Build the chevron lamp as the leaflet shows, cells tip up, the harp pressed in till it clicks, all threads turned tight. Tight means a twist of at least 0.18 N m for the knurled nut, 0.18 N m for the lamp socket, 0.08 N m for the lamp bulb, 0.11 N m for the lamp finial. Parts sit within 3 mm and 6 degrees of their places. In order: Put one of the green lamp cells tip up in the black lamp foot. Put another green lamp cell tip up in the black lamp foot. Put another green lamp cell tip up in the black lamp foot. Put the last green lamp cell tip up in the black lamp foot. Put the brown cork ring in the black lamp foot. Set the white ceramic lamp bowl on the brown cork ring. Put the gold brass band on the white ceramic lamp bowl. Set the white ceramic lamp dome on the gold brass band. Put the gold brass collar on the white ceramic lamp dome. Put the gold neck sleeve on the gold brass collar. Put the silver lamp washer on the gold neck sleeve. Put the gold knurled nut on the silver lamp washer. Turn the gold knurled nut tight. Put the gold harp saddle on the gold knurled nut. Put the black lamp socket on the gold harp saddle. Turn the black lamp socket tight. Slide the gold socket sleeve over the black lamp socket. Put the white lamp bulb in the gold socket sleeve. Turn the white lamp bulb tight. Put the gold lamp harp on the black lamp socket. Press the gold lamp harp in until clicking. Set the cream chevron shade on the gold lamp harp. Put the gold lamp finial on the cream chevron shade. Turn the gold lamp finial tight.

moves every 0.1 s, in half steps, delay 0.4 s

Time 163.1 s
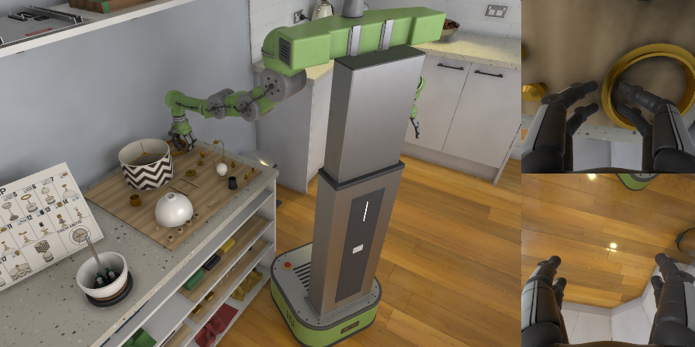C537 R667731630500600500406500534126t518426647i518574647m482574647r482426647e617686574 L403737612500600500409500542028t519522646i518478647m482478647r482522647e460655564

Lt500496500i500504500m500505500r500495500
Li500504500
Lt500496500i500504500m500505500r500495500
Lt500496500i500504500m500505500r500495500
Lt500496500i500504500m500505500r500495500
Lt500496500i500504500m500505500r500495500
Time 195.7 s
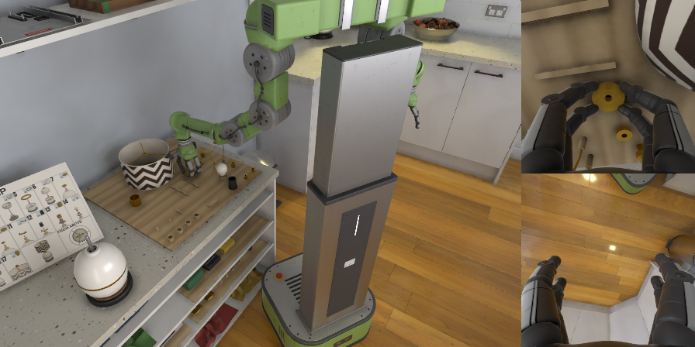C537 R655708614500600500406500534126t518426647i518574647m482574647r482426647e606661558 L416735565500600500429500571027t518522646i518479646m482478646r482523646e478658520

L482468436500490498500i501511497m501510497r501489497
L473468430500486498500i501510497m501509497r501490497
L462462415498482500500t499496499i501509498m501507498r501492498
L454456401498478500500i501507498m501506498r501493498
L452456401498476500500t499497499i501506498m501505499r501494498
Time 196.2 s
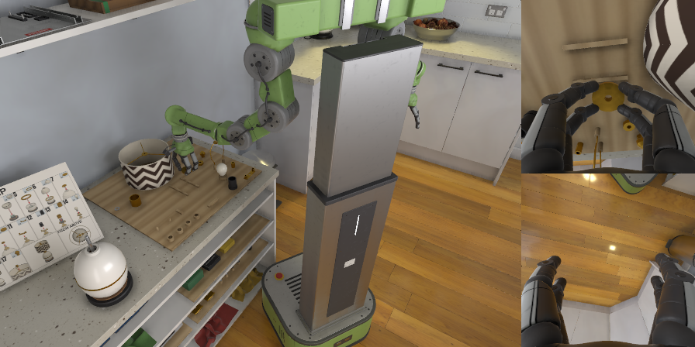C537 R655708614500600500406500534126t518426647i518574647m482574647r482426647e606661558 L415723551500600501425499566025t519521646i518479646m482479645r482522646e482657513

L460462416500478500500t500497499i501505498m501504499
L467470429498482498500t500498499i501505498m501503499r501495499
L472472436498484498500i501504499m501502499r501497499
L472466426498480500500t500499499i501503499m501502499r501497499
L469456404500472500500t500497499i501505499m501504499r501495499
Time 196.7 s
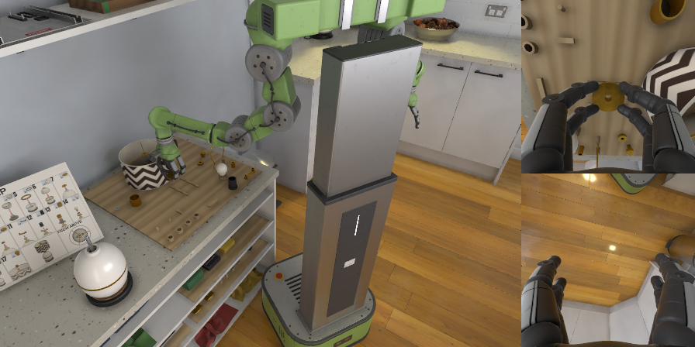C537 R655708614500600500406500534126t518426647i518574647m482574647r482426647e606661558 L404713529500600501414499551026t518521646i518479646m482479646r482522646e478654508

L463446387500466500500t499495499i501507498m501506499r501492498
L462446379498464500500t499493498i501511496m501510497r501489497
L461446375498464500500t499492497i501513495m501511496r501487496
L461448375498464500500m501512496r501488496
L461450375498464500500t500493498i501512497m501510497
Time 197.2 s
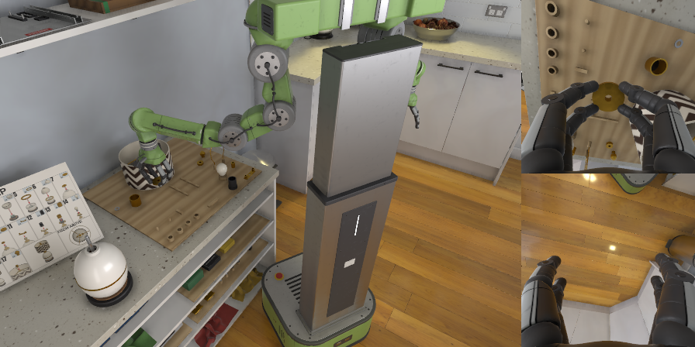C537 R655708614500600500406500534126t518426647i518574647m482574647r482426647e606661558 L396703508500600501405500533026t519522645i518479646m482479645r482523646e471649502

L463452375498464500500i501511497m501510497r501489496
L463452375500466500500t500494498i501511497m501509497r501489497
L463452375500468500500
L463454375498470500500t499495498i501510497m501508498r501491497
L464456376496472501500i501509497m501507498r501491497
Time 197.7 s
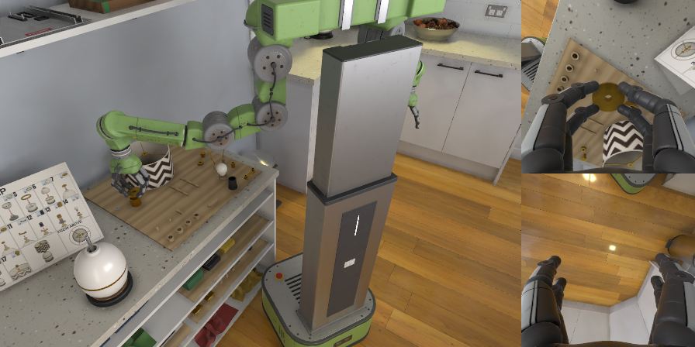C537 R655708614500600500406500534126t518426647i518574647m482574647r482426647e606661558 L386690475500600500400500500025t519521645i518480646m482480645r482522646e458640490

L468462388498476502500i501509497m501507498r501491497
L475470407498480502500i501509497m501507498r501491497
L484478424498486502500i501510497m501508498r501490497
L490484435498490502500t500494498i501510496m501509497r501489496
L494494446498492502500
